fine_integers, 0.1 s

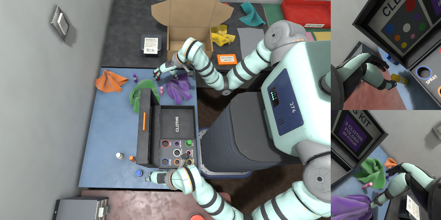R 468 -222 152, 0 0 -100, 100 0 0, 81, tips 13 -10 103, 18 89 104, 3 90 105. L 501 213 100, 0 0 -100, -100 0 0, 38, tips 13 -14 104, 18 -64 105, 3 -65 105. Base. Camera 488 243 870, -2 -39 -92, -100 1 2
46831,-22185,15225,-22203,-22205,27,8060,1259,-1033,10330,1784,8897,10428,338,8961,10529,50091,21335,10016,-22195,22221,-34,3809,1288,-1372,10445,1817,-6406,10532,316,-6477,10524,0,0,0

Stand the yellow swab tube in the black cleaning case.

46827,-22179,15232,-22211,-22212,6,8060,1258,-1031,10331,1785,8896,10429,337,8961,10529,50066,21354,9206,-22197,22217,-44,3791,1215,-1328,10445,1815,-6412,10530,319,-6483,10521,10,-2,0
